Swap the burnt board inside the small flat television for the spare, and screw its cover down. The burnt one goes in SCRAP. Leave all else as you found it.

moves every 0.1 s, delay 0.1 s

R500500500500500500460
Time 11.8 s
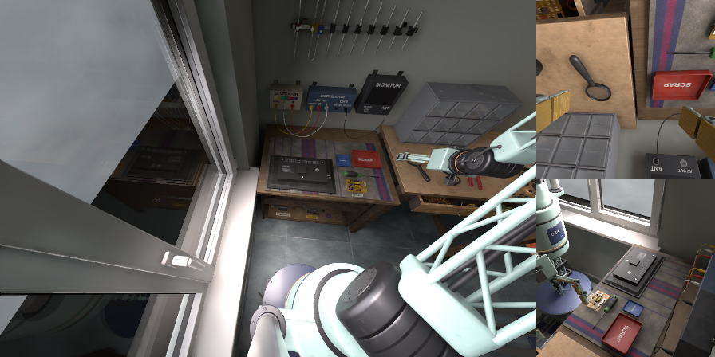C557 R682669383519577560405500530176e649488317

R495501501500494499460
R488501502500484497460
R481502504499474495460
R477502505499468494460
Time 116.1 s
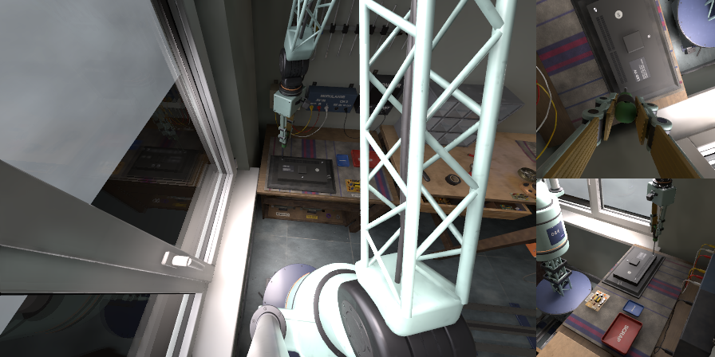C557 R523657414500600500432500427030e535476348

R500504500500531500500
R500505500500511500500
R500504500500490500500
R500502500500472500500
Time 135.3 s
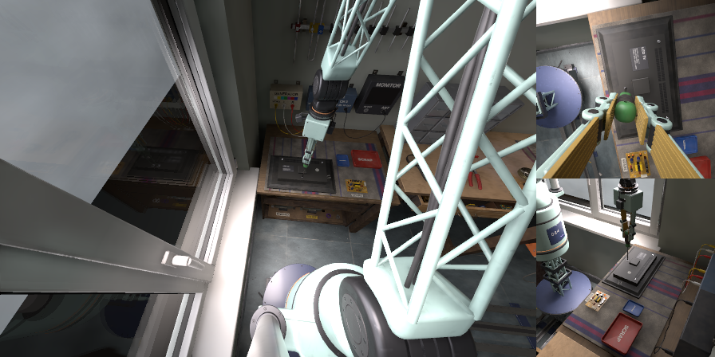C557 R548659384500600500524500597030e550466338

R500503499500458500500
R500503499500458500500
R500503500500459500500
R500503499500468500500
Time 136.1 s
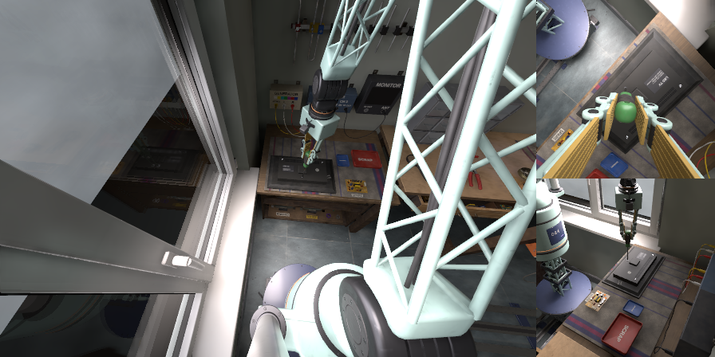C557 R548659383500600500451500587030e550466338

R500499500
R500496500500503500500
R500495500500517500500
R500497500500533500500
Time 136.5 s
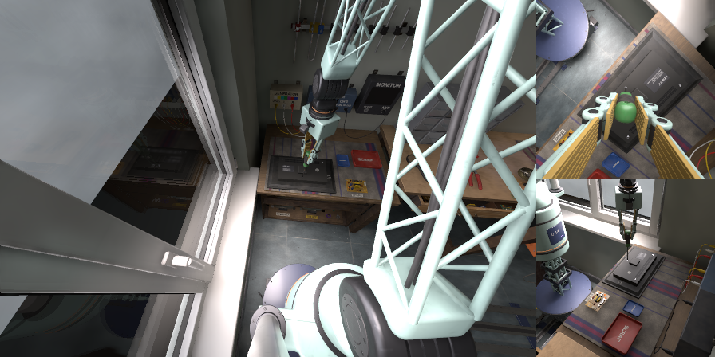C557 R548658383500600500460500592030e550465337

R499499501500540500500
R499500501500541500500
R500500501500541500500
R500500501500541500500
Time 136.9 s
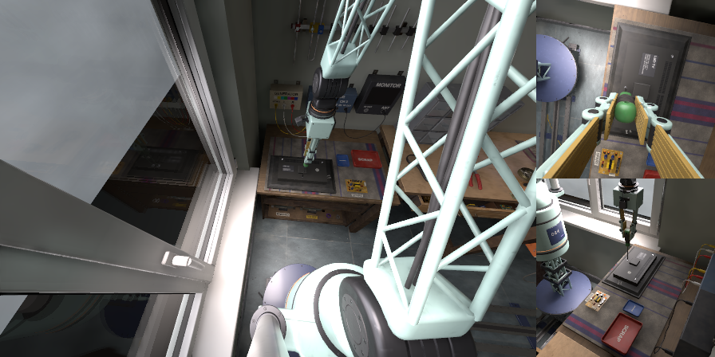C557 R548658384500600500520500598030e550465337

R500499500500541500500
R500499501500541500500
R501500501500542500500
R501500501500541500500
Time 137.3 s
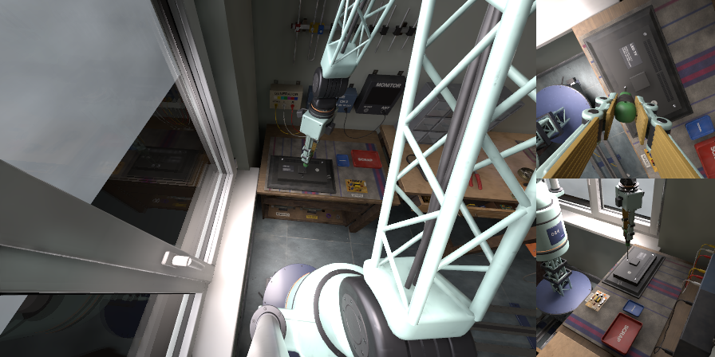C557 R548658384500600500573500568030e550465337

R501500500500541500500
R501500500500541500500
R501500501500542500500
R500500500500542500500
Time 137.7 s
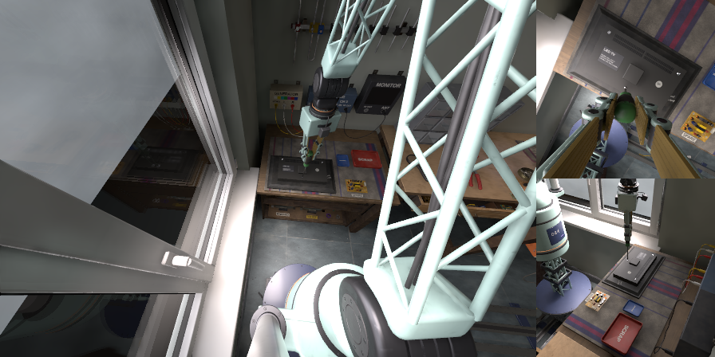C557 R548658384500600500599500512030e550465337

R500499500500541500500
R501500500501541500500
R501500500500541500500
R501500500500541500500
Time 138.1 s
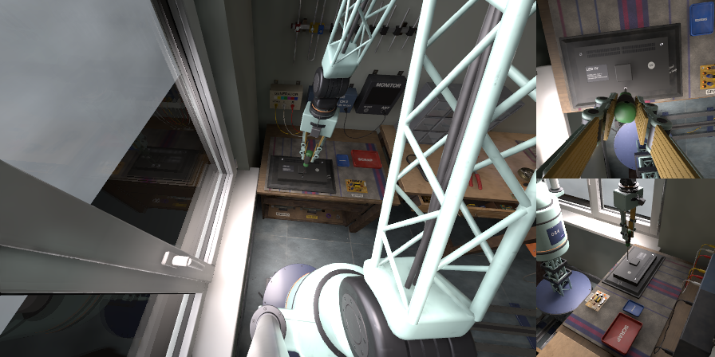C557 R548658384500600500588500452030e550465337

R501500499500542500500
R500499499500542500500
R500499499500541500500
R500500499500541500500
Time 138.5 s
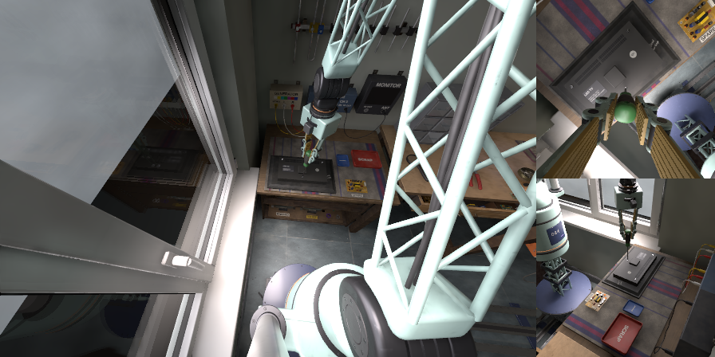C557 R548658384500600500543500410030e550465337

R501500500500541500500
R500500499500542500500
R500500499500542500500
R500500499500541500500
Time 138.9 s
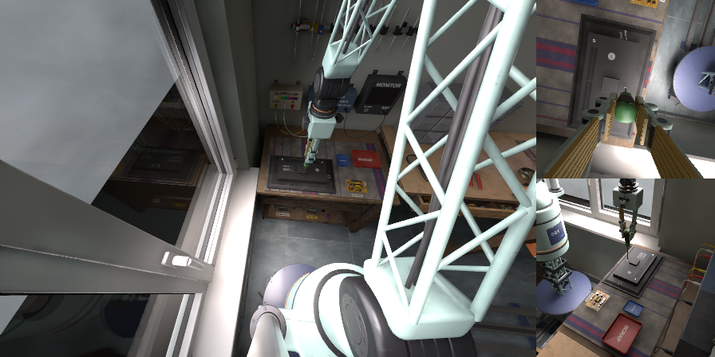C557 R549658384500600500482500402030e550465337

R500500499500541500500
R500499499500541500500
R499499500500541500500
R499500500500542500500
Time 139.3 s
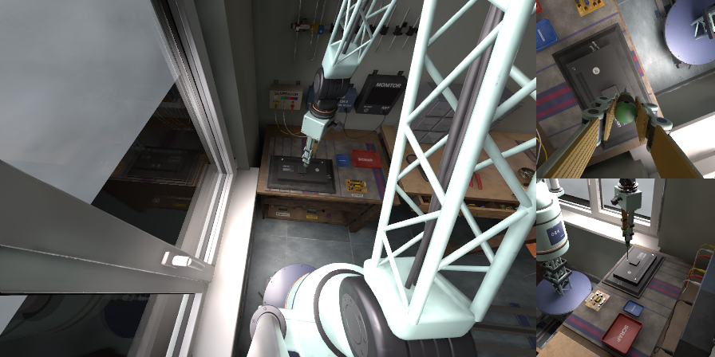C557 R549658383500600500434500425030e550465337

R499502500500542500500
R500504499500530500500
R500505499500511500500
R500504500500490500500
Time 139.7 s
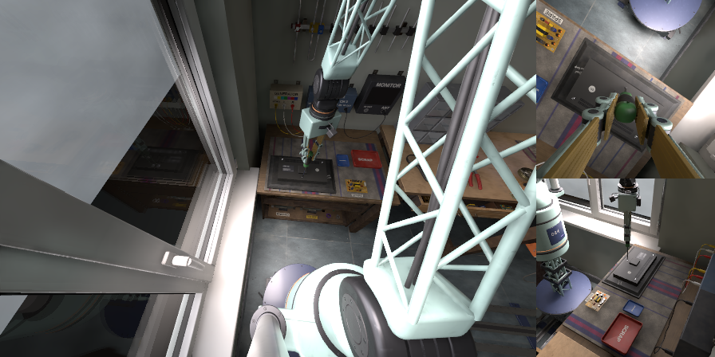C557 R548659383500600500406500466030e550466338

R500502500500472500500
R501502500500462500500
R501502500500458500500
R501502501500458500500
